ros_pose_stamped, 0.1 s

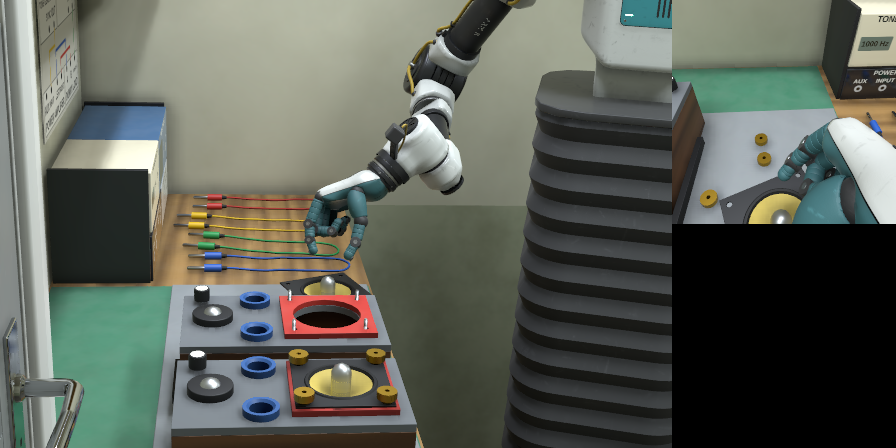R 286 -443 122, 57 -3 -82, -3 -100 1, 28, tips 15 15 125, 16 71 125, 6 44 73, -10 40 66, -21 39 59. Base. Camera 1743 -95 697, -92 -21 -34, -24 97 4
pose: {position: {x: 0.2862, y: -0.4434, z: 0.1222}, orientation: {x: 0.954, y: -0.015, z: 0.299, w: 0.010}}
gripper: {position: 0.0276}
thumb: {thumb_x: 0.0150, thumb_y: 0.0150, thumb_z: 0.1246}
index: {index_x: 0.0155, index_y: 0.0713, index_z: 0.1252}
middle: {middle_x: 0.0060, middle_y: 0.0438, middle_z: 0.0733}
ring: {ring_x: -0.0100, ring_y: 0.0400, ring_z: 0.0656}
little: {little_x: -0.0211, little_y: 0.0391, little_z: 0.0593}
base: {forward: 0.0000, left: 0.0000, turn_left: 0.000}

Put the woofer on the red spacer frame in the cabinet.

pose: {position: {x: 0.2807, y: -0.4433, z: 0.0985}, orientation: {x: 0.948, y: -0.028, z: 0.318, w: 0.012}}
gripper: {position: 0.0270}
thumb: {thumb_x: 0.0150, thumb_y: 0.0159, thumb_z: 0.1246}
index: {index_x: 0.0154, index_y: 0.0739, index_z: 0.1257}
middle: {middle_x: 0.0068, middle_y: 0.0439, middle_z: 0.0745}
ring: {ring_x: -0.0100, ring_y: 0.0409, ring_z: 0.0661}
little: {little_x: -0.0206, little_y: 0.0391, little_z: 0.0597}
